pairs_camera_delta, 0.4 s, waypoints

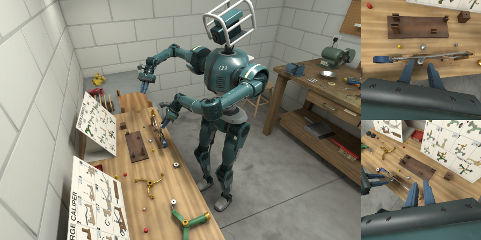R -246 -187 1328, -26 96 -9, -91 -21 35, 13. L -106 28 1258, -52 72 46, -9 -59 81, 33. Base. Camera 896, -2 -81 -58

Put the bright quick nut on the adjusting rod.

L: position x=+7 y=-61 z=-43 rotation rx=-0.1 ry=+0.1 rz=-0.1 | base forward=+0 left=+0 turn_left=+0.0
